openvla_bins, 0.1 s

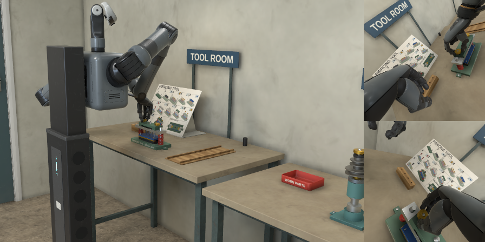R -210 -14 2325, -2 98 21, 45 -18 88, 21, tips 15 28 123, 25 66 124, 6 65 125, -14 42 57. L -376 -130 2471, -1 98 20, -98 3 -21, 18, tips 17 -29 124, 25 -64 125, 6 -64 125, -13 -40 67. Base. Camera 1393, 1 -98 -20

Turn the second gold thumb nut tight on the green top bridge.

129 128 128 128 169 137 18 128 128 128 128 128 128 128 128 128 128 128 128 128 128 128 128 128 128 47 128 128 128 128 128 128 128 128 128 128 128 128 128 128 128
